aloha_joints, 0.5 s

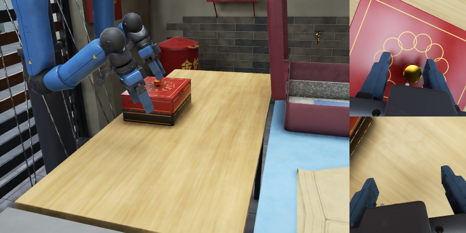R joints 3 -9 133 17 -110 -43, 394 -174 144, 23 26 -94, 73 -68 -1, 94. L joints -36 -18 141 -20 -105 42, 344 114 158, 42 10 -90, 24 -97 0, 50. Torso joints 711. Base. Camera 835 -1091 526, -31 86 -39, 94 33 -4
[-0.635, -0.315, 2.458, -0.352, -1.825, 0.731, 0.53, 0.057, -0.166, 2.317, 0.289, -1.912, -0.747, 1.00, 0.711, 0.000, 0.000, 0.000]

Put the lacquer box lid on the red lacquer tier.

[0.051, -0.277, 2.425, 0.094, -1.708, -0.182, 1.00, 0.056, -0.164, 2.315, 0.288, -1.913, -0.746, 1.00, 0.711, 0.000, 0.000, 0.000]
